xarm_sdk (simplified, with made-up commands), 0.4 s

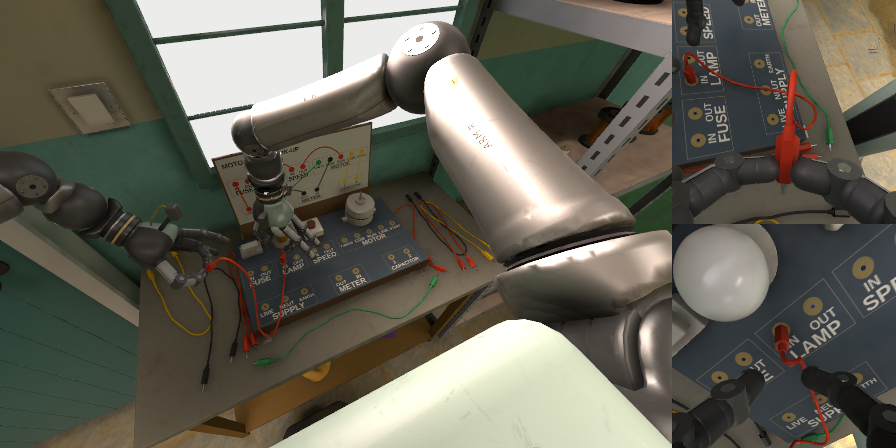R 550 -60 116, -16 8 -98, -58 -81 3, 24, tips 0 -22 145, 23 97 135, 0 19 146, -23 96 135. L 489 92 189, -37 -60 -70, -92 30 23, 5, tips 0 13 129, 23 -77 145, 0 -10 131, -23 -78 145. Base. Head -24 49. Camera 128 -31 662, 60 -27 -76, -41 -91 0
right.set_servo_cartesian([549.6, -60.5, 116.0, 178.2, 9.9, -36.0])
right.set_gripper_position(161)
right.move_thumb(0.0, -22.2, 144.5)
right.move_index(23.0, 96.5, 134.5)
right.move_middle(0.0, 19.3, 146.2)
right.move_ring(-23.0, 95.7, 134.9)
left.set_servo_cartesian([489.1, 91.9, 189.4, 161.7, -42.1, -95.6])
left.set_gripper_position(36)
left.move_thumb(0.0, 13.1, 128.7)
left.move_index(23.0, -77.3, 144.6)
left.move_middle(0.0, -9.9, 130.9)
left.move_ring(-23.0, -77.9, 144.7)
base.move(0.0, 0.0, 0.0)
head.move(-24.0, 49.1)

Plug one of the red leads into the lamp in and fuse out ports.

right.set_servo_cartesian([538.3, -44.6, 200.5, 190.7, 18.8, -27.9])
right.set_gripper_position(150)
right.move_thumb(0.0, -20.4, 144.4)
right.move_index(23.0, 101.8, 129.5)
right.move_middle(0.0, 19.2, 146.1)
right.move_ring(-23.0, 102.7, 128.8)
left.set_servo_cartesian([489.1, 91.4, 189.3, 161.7, -42.1, -95.6])
left.set_gripper_position(0)
left.move_thumb(0.0, -2.7, 118.6)
left.move_index(23.0, -77.4, 144.5)
left.move_middle(0.0, 16.1, 108.9)
left.move_ring(-23.0, -77.5, 144.9)
base.move(-0.1, 0.2, 0.0)
